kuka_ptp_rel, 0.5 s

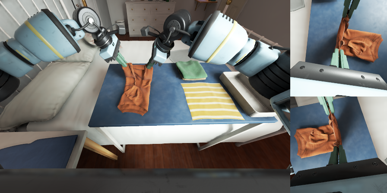R joints 122 21 -79 80 -93 73 -28, 635 -20 950, 26 40 -88, 96 -11 24, 5. L joints 122 30 -79 76 -82 75 -52, 647 105 952, 17 -43 -88, -97 9 -23, 4. Torso joints 338. Base. Head 0 52. Camera 212 0 1232, 62 0 -78, 0 -100 0

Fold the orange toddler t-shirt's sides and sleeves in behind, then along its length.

R: PTP_REL {A1 1.78, A2 -1.08, A3 1.53, A4 -1.98, A5 2.92, A6 2.86, A7 -0.32}
R: GRIP(4.7)
L: PTP_REL {A1 1.96, A2 -0.76, A3 1.09, A4 -2.09, A5 2.35, A6 3.67, A7 -0.36}
L: GRIP(4.4)
